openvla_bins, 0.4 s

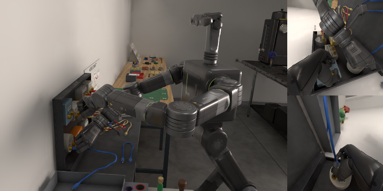R -294 242 1144, -75 63 22, -3 29 -96, 0, tips 18 39 104, 19 54 107, 7 45 63, -10 43 56, -22 42 51. L -279 100 1101, -76 61 22, -4 30 -95, 7, tips 17 -31 107, 18 -64 108, 7 -43 74, -10 -40 65, -21 -39 59. Base. Camera 1513, 4 -95 -29

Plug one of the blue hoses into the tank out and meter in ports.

128 128 128 128 128 128 23 125 105 139 123 152 138 127 128 135 128 126 133 128 126 133 128 128 128 128 128 128 26 128 129 128 128 127 128 128 128 128 128 128 128 128 128 128 128 128 128
